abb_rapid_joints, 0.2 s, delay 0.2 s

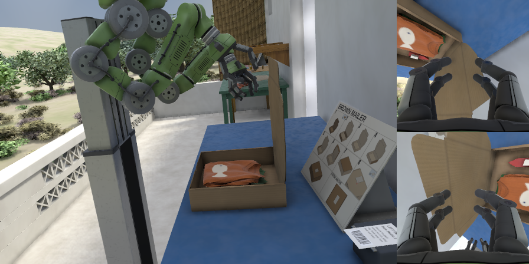R joints -29 -50 83 110 111 135 -33, 421 -95 420, 64 0 -77, -77 -1 -64, 45, tips 19 -30 146, 18 30 147, -18 30 147, -18 -30 147. L joints 22 -36 59 106 87 -145 -93, 422 209 299, 40 -33 -85, 79 60 13, 44, tips 18 30 147, 18 -30 146, -18 -30 146, -18 30 146. Torso joints 833. Base. Camera 397 -1215 544, -14 95 -26, 99 11 -12
T_ROB_R: MoveAbsJ [-29.5,-49.8,83.2,109.6,110.7,134.7,-32.6], vmax, fine, tool0;
T_ROB_R: g_MoveTo 44.5;
T_ROB_R: Set_thumb [18.6,-30.0,146.5];
T_ROB_R: Set_index [18.4,30.5,146.6];
T_ROB_R: Set_middle [-18.4,30.4,146.6];
T_ROB_R: Set_ring [-18.4,-30.3,146.6];
T_ROB_L: MoveAbsJ [21.6,-35.6,59.4,106.5,86.9,-144.6,-93.5], vmax, fine, tool0;
T_ROB_L: g_MoveTo 43.5;
T_ROB_L: Set_thumb [18.2,29.9,146.7];
T_ROB_L: Set_index [18.4,-29.6,146.2];
T_ROB_L: Set_middle [-18.4,-29.6,146.3];
T_ROB_L: Set_ring [-18.4,29.6,146.5];
Set_torso [832.8];
Set_base [0.0,0.0,0.0];

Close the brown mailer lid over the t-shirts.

T_ROB_R: MoveAbsJ [-31.7,-41.9,83.8,106.7,107.0,134.4,-33.6], vmax, fine, tool0;
T_ROB_R: g_MoveTo 44.2;
T_ROB_R: Set_thumb [18.7,-29.8,146.3];
T_ROB_R: Set_index [18.4,30.1,146.6];
T_ROB_R: Set_middle [-18.4,30.5,146.5];
T_ROB_R: Set_ring [-18.4,-30.5,146.5];
T_ROB_L: MoveAbsJ [26.5,-29.2,63.4,93.0,92.7,-143.8,-87.1], vmax, fine, tool0;
T_ROB_L: g_MoveTo 43.4;
T_ROB_L: Set_thumb [18.2,30.0,146.6];
T_ROB_L: Set_index [18.4,-29.4,146.1];
T_ROB_L: Set_middle [-18.4,-29.4,146.2];
T_ROB_L: Set_ring [-18.4,29.4,146.4];
